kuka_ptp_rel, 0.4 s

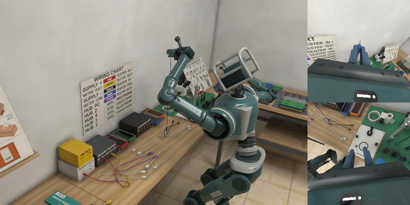R joints 116 120 -82 130 -64 82 -20, 292 -390 259, 54 39 -74, 59 -81 -1, 26. L joints 114 20 -58 95 -120 76 48, 500 -23 573, 84 -49 -24, -51 -86 -1, 10. Torso joints 297. Base. Camera -373 1605 1087, 46 -78 -43, -85 -53 4

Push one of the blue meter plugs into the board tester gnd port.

L: PTP_REL {A1 0.43, A2 -0.36, A3 0.36, A4 -1.36, A5 -0.11, A6 -0.57, A7 -0.59}
L: GRIP(0.0)
